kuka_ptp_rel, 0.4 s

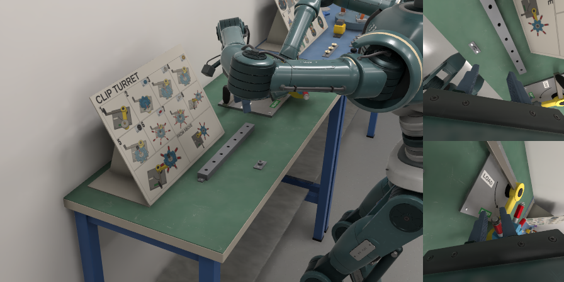R joints 103 -4 -123 98 -106 97 43, 453 -58 91, 48 -57 -66, 65 -28 71, 25. L joints 104 55 -101 112 -72 84 -74, 399 204 167, -11 -15 -98, 78 -63 1, 55. Torso joints 413. Base. Camera -218 1357 798, 46 -74 -50, -85 -53 1

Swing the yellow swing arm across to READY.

R: PTP_REL {A1 1.49, A2 -2.06, A3 4.25, A4 -2.64, A5 3.32, A6 1.02, A7 -3.86}
R: GRIP(57.5)
L: PTP_REL {A1 3.41, A2 20.53, A3 0.13, A4 10.92, A5 -4.82, A6 7.16, A7 -7.92}
